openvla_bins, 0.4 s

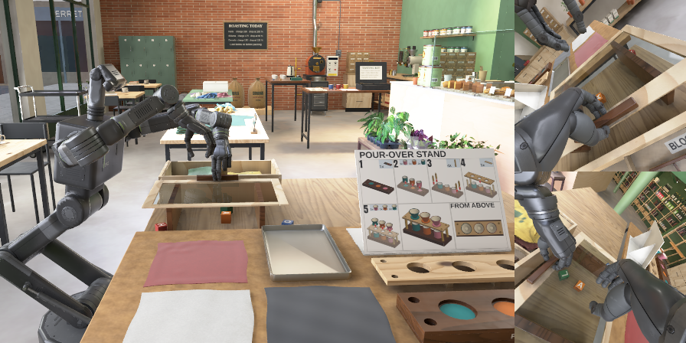R -198 -62 1542, 0 96 27, 99 -2 10, 36, tips 15 21 124, 21 72 125, 4 72 125, -13 73 122, -28 75 109. L -152 17 1706, 0 97 26, -6 -26 96, 21, tips 15 -28 124, 24 -65 125, 6 -64 126, -10 -40 66, -22 -39 60. Base. Camera 1391, 0 -97 -26

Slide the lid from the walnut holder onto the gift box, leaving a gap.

128 128 128 128 128 128 97 128 128 128 128 128 128 128 128 128 128 128 128 128 128 128 128 128 128 128 128 128 38 128 127 128 128 132 128 128 131 127 128 128 128 128 128 128 128 128 128
